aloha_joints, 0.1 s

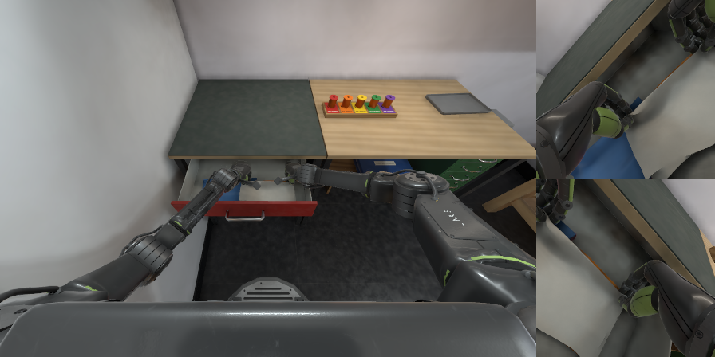R joints 60 23 -100 68 -152 36 -112, 574 -97 722, 3 0 -100, 97 24 3, 0, tips 15 42 122, 21 55 125, 4 56 125, -12 51 122, -28 54 109. L joints 27 15 -40 73 11 -45 24, 570 95 731, 12 -3 -99, -96 25 -13, 0, tips 15 -43 122, 21 -57 125, 4 -57 125, -12 -53 122, -27 -55 109. Torso joints 458. Base. Head 0 54. Camera 97 0 1417, 58 0 -81, 0 -100 0
[0.469, 0.254, -0.696, 1.280, 0.187, -0.786, 0.426, 0.00, 0.015, -0.043, 0.122, 0.021, -0.057, 0.125, 0.004, -0.057, 0.125, -0.012, -0.053, 0.122, -0.027, -0.055, 0.109, 1.056, 0.400, -1.753, 1.180, -2.647, 0.629, -1.952, 0.00, 0.015, 0.042, 0.122, 0.021, 0.055, 0.125, 0.004, 0.056, 0.125, -0.012, 0.051, 0.122, -0.028, 0.054, 0.109, 0.458, 0.000, 0.000, 0.000, 0.001, 0.949]

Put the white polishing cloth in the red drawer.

[0.468, 0.255, -0.696, 1.277, 0.188, -0.781, 0.425, 0.04, 0.015, -0.035, 0.123, 0.021, -0.060, 0.125, 0.004, -0.061, 0.125, -0.012, -0.061, 0.122, -0.027, -0.062, 0.109, 1.056, 0.397, -1.754, 1.174, -2.644, 0.626, -1.955, 0.03, 0.015, 0.035, 0.123, 0.021, 0.059, 0.125, 0.004, 0.060, 0.125, -0.012, 0.059, 0.122, -0.028, 0.061, 0.109, 0.458, 0.000, 0.000, 0.000, 0.000, 0.949]
